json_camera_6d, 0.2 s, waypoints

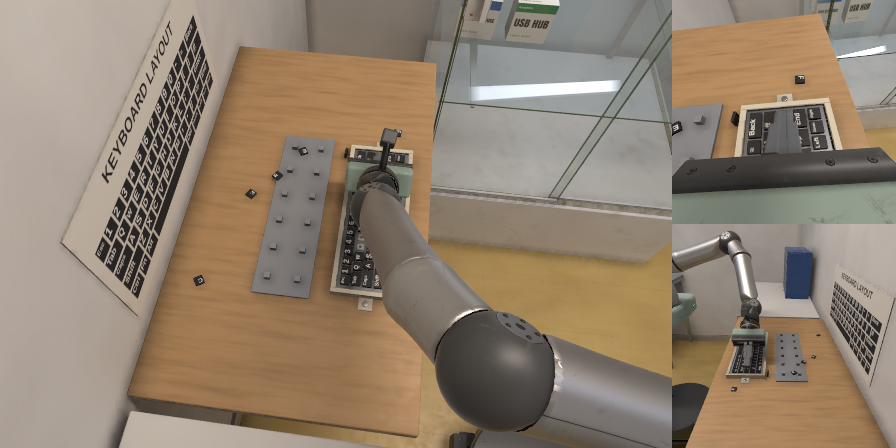R 84 -123 956, 11 -45 89, 99 12 -6, 0. Base. Camera 1652, -1 -49 -87
{"arm": {"position": [0.084, -0.123, 0.956], "rotation": [0.075, -0.887, -0.455, 0.991, 0.116, -0.063], "gripper": 0.000}, "base": [0.000, 0.000, 0.000]}

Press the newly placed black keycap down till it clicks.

{"arm": {"position": [0.085, -0.114, 0.971], "rotation": [0.070, -0.901, -0.428, 0.992, 0.110, -0.069], "gripper": 0.000}, "base": [0.000, 0.000, 0.000]}
